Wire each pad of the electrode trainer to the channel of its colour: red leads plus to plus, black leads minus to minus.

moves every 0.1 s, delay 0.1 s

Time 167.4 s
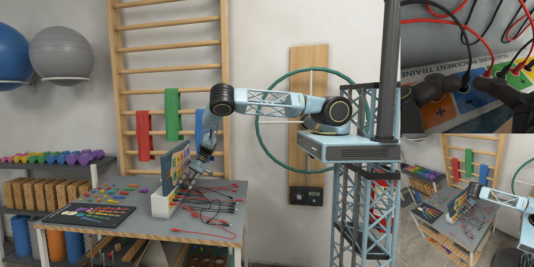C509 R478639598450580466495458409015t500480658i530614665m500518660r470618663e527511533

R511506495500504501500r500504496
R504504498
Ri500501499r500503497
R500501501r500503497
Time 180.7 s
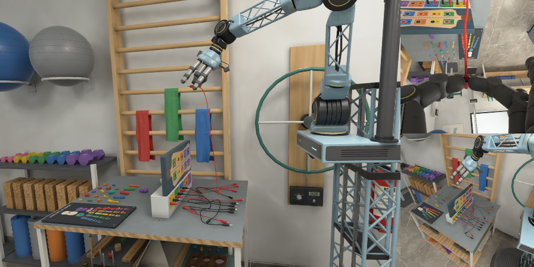C509 R501494552446584503479489403004t500485659i530598675m500511660r470595677e629419481

R540500548e514488519
R540503548e512490519
R539504548e509490519
R536509547e505490521
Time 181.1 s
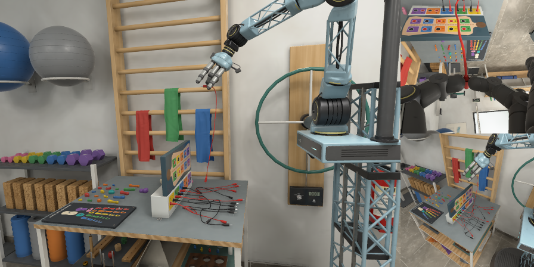C509 R515495569446584503479489403004t500485659i530598675m500511660r470595676e633415487

R533512546e503490523
R530514543e502491525
R528513539e502492524
R525512535e501493522
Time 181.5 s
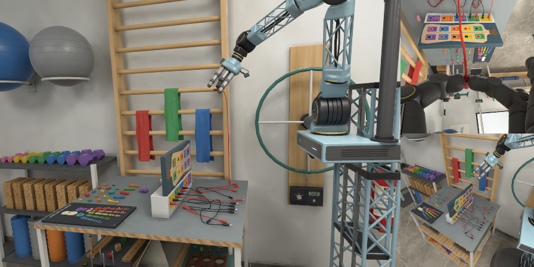C509 R529500589446584503479489403004t500485659i530598675m500511660r470595676e636410500

R522511530e501494521
R518509526e501495519
R515507523
R513506519e496498510
